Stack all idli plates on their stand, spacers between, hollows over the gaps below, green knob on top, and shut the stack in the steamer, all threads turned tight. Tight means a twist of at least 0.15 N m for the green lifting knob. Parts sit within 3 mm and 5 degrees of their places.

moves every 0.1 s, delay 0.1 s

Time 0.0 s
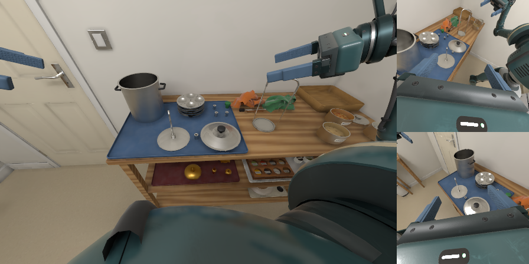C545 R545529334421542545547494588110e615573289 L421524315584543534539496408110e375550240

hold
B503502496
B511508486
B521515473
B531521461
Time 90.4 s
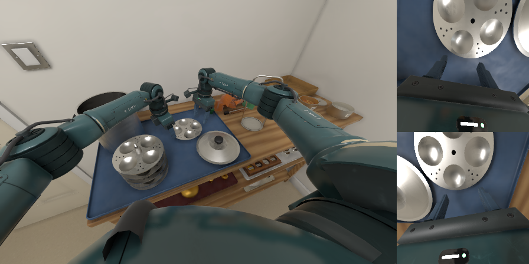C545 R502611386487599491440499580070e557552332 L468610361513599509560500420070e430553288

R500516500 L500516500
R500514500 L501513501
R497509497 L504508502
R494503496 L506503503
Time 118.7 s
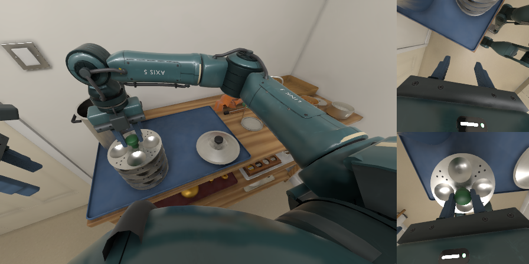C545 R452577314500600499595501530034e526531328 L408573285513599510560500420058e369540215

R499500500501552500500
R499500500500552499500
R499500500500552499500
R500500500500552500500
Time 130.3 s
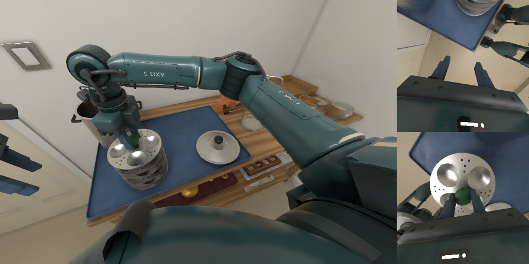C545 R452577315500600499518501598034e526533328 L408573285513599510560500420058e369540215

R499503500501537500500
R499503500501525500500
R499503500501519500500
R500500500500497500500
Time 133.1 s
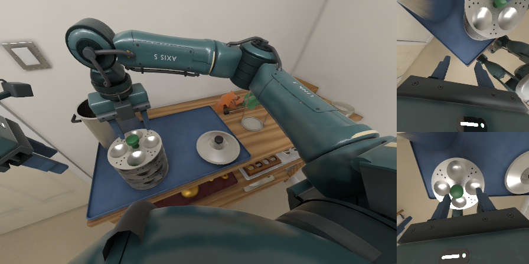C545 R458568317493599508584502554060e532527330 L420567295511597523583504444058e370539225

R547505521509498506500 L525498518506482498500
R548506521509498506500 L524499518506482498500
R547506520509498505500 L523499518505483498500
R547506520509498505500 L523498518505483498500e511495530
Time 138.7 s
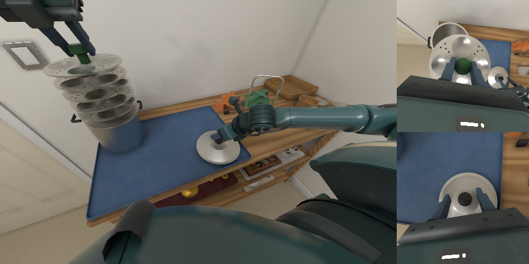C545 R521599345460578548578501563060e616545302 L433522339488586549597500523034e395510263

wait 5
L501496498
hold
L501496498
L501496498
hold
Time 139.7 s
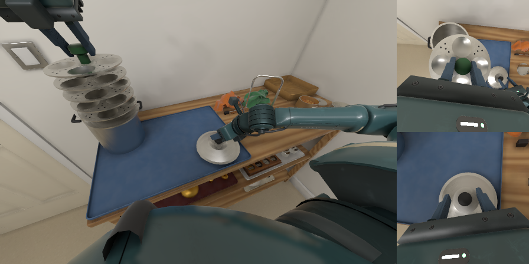C545 R521599345460578548578501563060e616545302 L433521338488587549597500523034e395510263

hold
L495497505
L488497512
R500500500 L480497521
L474496528
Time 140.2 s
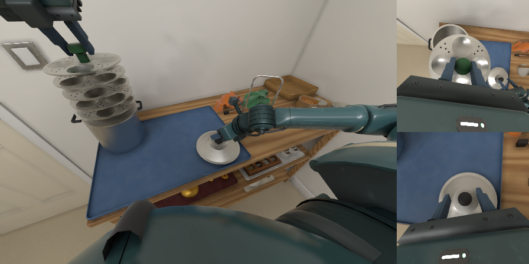C545 R521599345460578548578501563060e616545302 L430521342488587549597500523034e396510264

L470496533
L470498532
L477504525
L485510516
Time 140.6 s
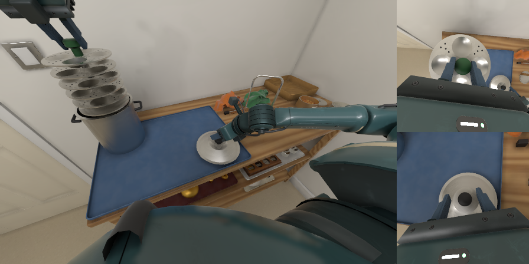C545 R521599345460578548578501563060e616545302 L416522356488586549597500523034e400512268

L494517507
L499523500
L501528498
L501531498
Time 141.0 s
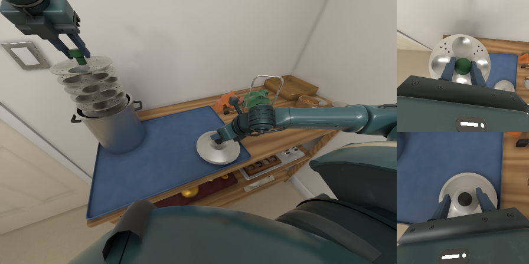C545 R521599345460578548578501563060e616545302 L413532360488586549597500523034e397518268

L502536498
L502541497
L501543498
L500543498
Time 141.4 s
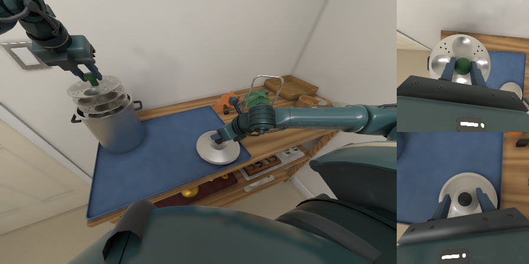C545 R521599345460578548578501563060e616545302 L413551359488586549597500524034e392527266

L501540498
L501535498
L502525498
L501515498
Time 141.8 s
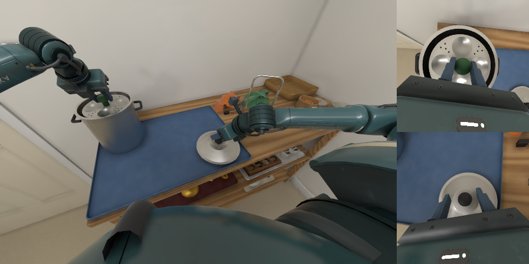C545 R521599345460578548578501563060e616545302 L413569360488586549597501524034e390536265

L501504498
L500499498
hold
hold
hold
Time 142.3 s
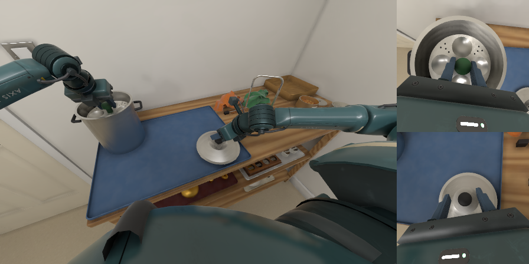C545 R521599345460578548578501563060e616545302 L413573359488586549597501524034e389537265

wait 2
L501496499
hold
L500499500
L499503500
L499504499
L500503499
hold
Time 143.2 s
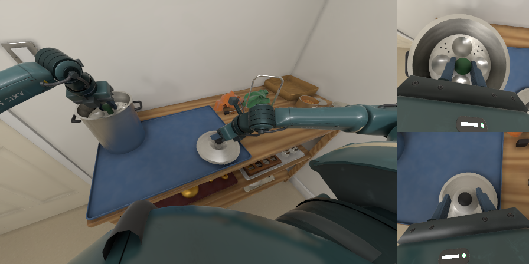C545 R521599345460578548578501563060e616545302 L413575360488586549597500524034e389538265

L501500499
hold
hold
hold
L501497499
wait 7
R500505500 L500499499500500500524
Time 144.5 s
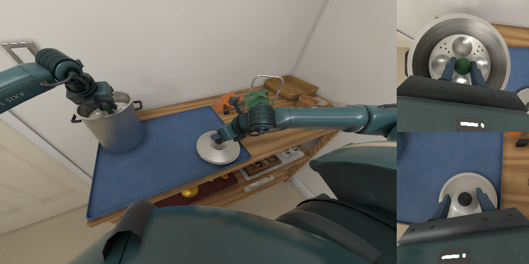C545 R521599345460578548578501563060e616545302 L413575360488586549597500524034e389538265

R500512500 L500498499
R500516500 L500494499
R500516499 L499487499500501500500
R500513499 L497475493
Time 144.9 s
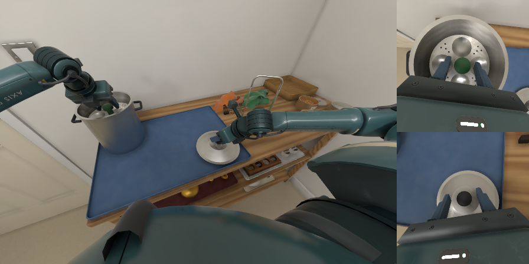C545 R521603346460578549578501563060e615546303 L413573360488586549597500524058e389537265

R500509500500500500460 L495467485500501500500
R500504500500500500460 L491473472
R500501500500500500460 L487484460499501500500
R500500499501500500460 L486490455
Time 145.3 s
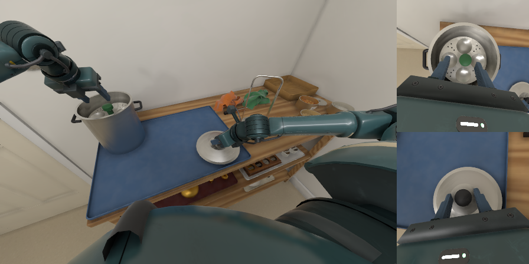C545 R521607345460578548578501563041e615548303 L410561350489586549598500522058e383532256

R500500499500500500463 L486492454500501500500
R500500500500500500500 L486493454500501500500
R499498501 L485494453499501500500
R498491500 L485494454499501500500
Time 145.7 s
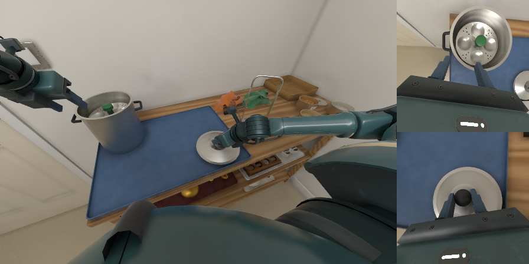C545 R521607345460578549578501563037e615548303 L404557330489586550598500520058e374533238

R494482501 L486493454
R484474502500498500500 L486493456499501500500
R474468503500497500500 L487495461
R468464504500497500500 L490496470499501499500
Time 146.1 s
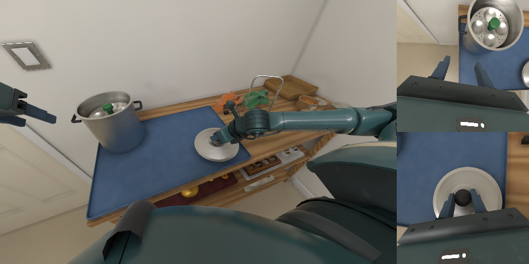C545 R518601346460578548577501564037e613547305 L398554313490586550598501519058e370533224

R465463504500497501500e473494527 L494497480
R464462504500497501500e471491527 L497499490
R464462504500497500500e467488527 L499500497
R464463504500496500500e467487524 L500500500500500500500e500499499
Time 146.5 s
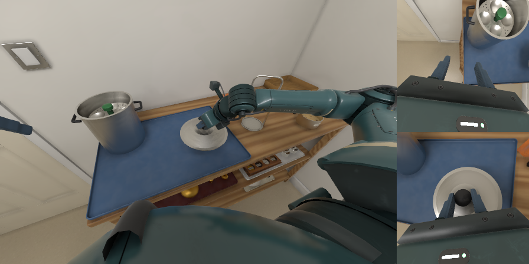C545 R501583348457578546574501568037e598543320 L395553303491586549598500518058e370534214

R464462504501496501500e467486521 Le500496498
R464461504501497501500e466483518
R464463504500497501500
R463464504500496500500
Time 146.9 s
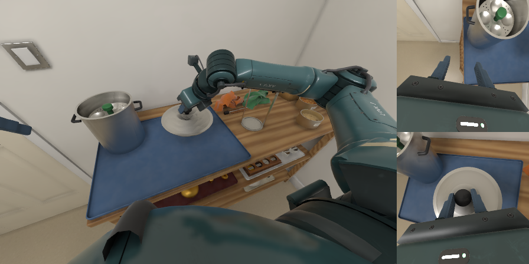C545 R485566349455578544570501571037e582536328 L395552303491586549598500518058e370533213

R462467504500496500500
R457475504500497501500
R453484505501497501500
R450492506501496501500
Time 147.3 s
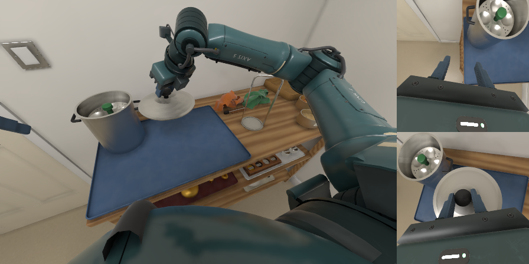C545 R470554351453578541566501575037e568531332 L395552303491586550598500518058e370533213

R449498506500496500500
R449500506500497500500
R450500506501497501500
R452501506501496501500
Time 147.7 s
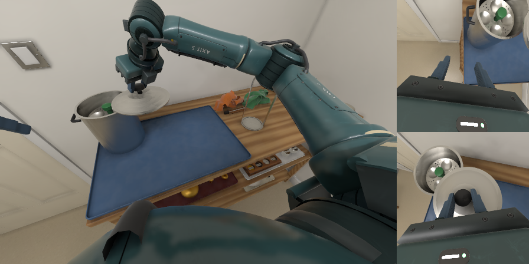C545 R447552353451578538562501578037e547529333 L395552303491586549598500518058e370533213

R456501506
R466501504500498500500
R478500503
R490500502501499501500
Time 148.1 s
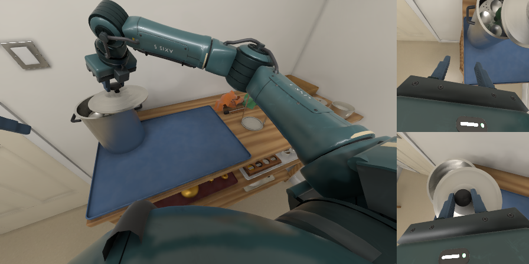C545 R427553355449578536558501581037e527528328 L396552303491586549598500518058e370533213

hold
hold
hold
hold
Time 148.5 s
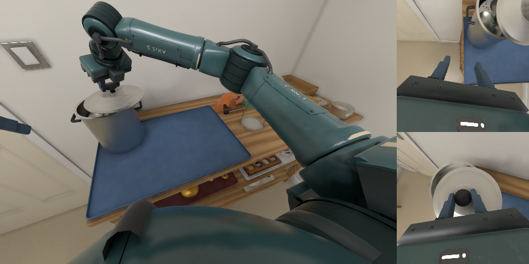C545 R425553356448578536558501581037e527528328 L395552303491586549598500518058e370533213

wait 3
R500499500
L500501501
hold
L500500500
hold
hold
R491501501
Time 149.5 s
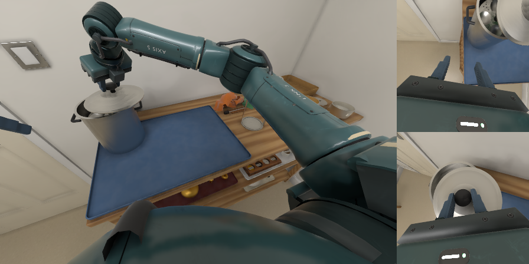C545 R425553356448578536558501581037e527528328 L395552303491586549598500518058e370533214

R481502502
R474504502
R472504502
R478504502
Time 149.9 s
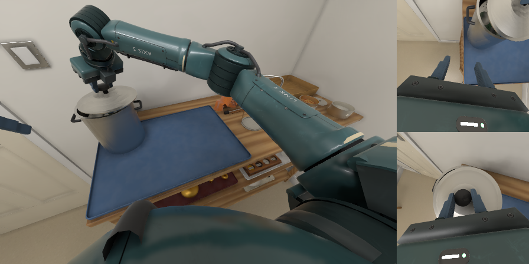C545 R415554357449578536558501581037e516528323 L395552303491586549598500518058e370533214

R487504501
R495505501
R498506501
R499507500
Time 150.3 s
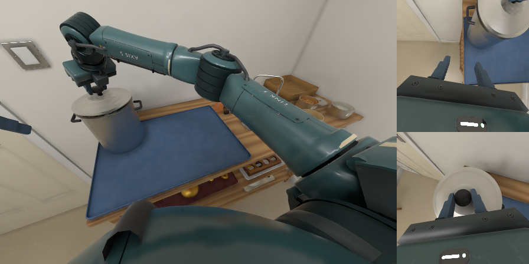C545 R411557357448578536558501581037e512530321 L395552303491586549598500518058e370533213

R500507499
hold
R501501500
hold
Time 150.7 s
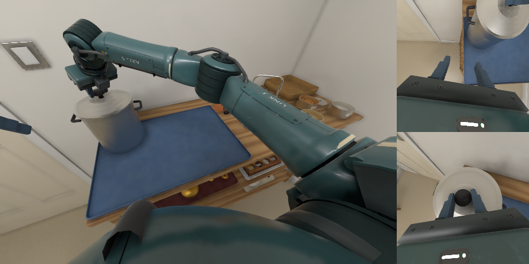C545 R411559357448577537558500581037e512531321 L395552303491586550598500518058e370533214

hold
R500501500499500500529
hold
hold
hold
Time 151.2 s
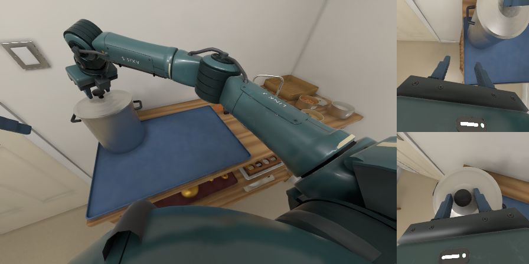C545 R411559357448578536558500581058e512531321 L395552303491586549598500518058e370533214

hold
hold
R503495498
R508488495
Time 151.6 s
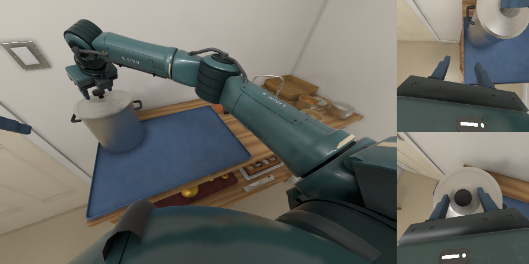C545 R411559357448578536558501581066e512531321 L395552303491586549598500518058e370533214

R516480489 L500500500
R526475482
R533476476
R536482473
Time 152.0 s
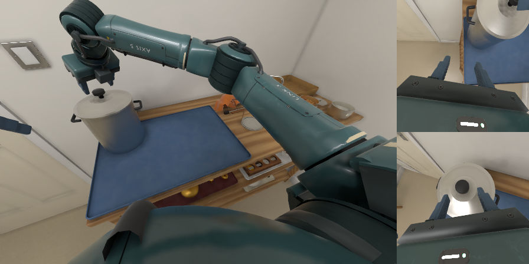C545 R422549349448578536558500581066e524526326 L395552303491586550598500518058e370533213

R532489476
R524493482
R514496489
R506499495
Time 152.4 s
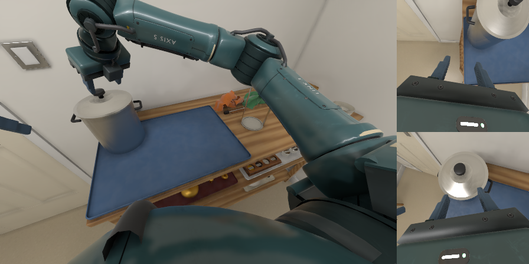C545 R433545341448578536558500581066e534524329 L395552303491586550598500518058e370533213

R501500499
R500500500500500500500
hold
hold
hold
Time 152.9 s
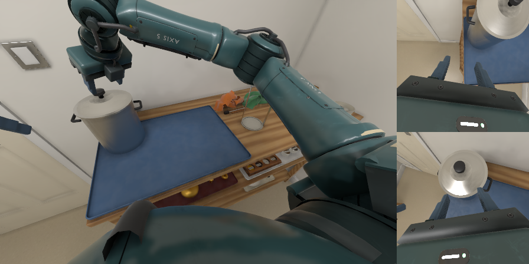C545 R434545341448578536558501581066e534524330 L395552303491586549598500518058e370533214

hold
hold
hold
hold
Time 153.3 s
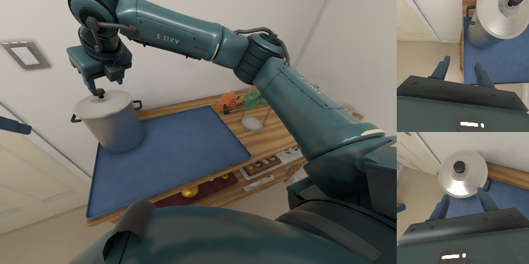C545 R434545341448578536558500581066e534524330 L395552303491586549598500518058e370533214

hold
hold
hold
hold
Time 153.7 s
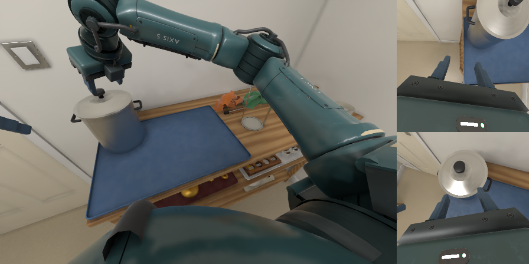C545 R434545341448578536558500581066e534524330 L395552303491586549598500518058e370533214

done
